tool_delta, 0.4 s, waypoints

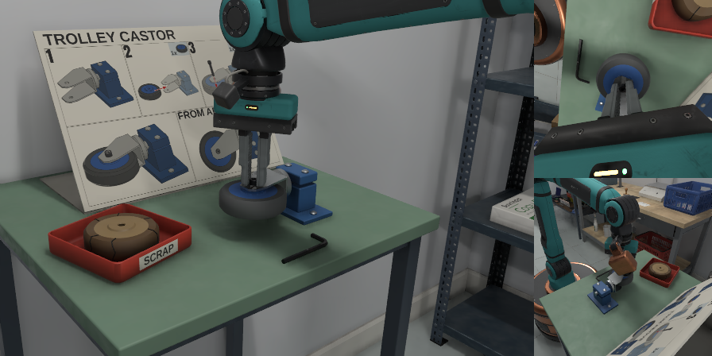R -8 279 778, 0 100 -1, -97 0 24, 12. Camera 1216, 1 34 94, 100 -4 0

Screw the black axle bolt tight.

R501500500500500542488
